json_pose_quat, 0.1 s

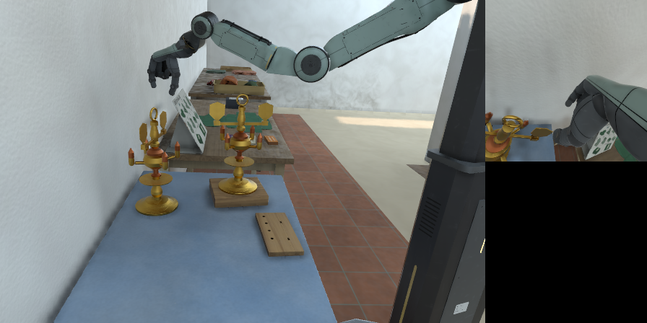R 550 684 410, 16 10 -98, 73 66 19, 38, tips 19 16 148, 20 95 150, 8 52 89, -13 48 79. Base. Camera -674 830 602, 88 -33 -35, -33 -94 5
{"arm": {"position": [0.550, 0.684, 0.410], "rotation": [0.055, 0.404, 0.910, 0.079], "gripper": 0.038, "thumb": [0.019, 0.016, 0.148], "index": [0.020, 0.095, 0.150], "middle": [0.008, 0.052, 0.089], "ring": [-0.013, 0.048, 0.079]}, "base": [0.000, 0.000, 0.000]}

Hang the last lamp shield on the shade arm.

{"done": true}
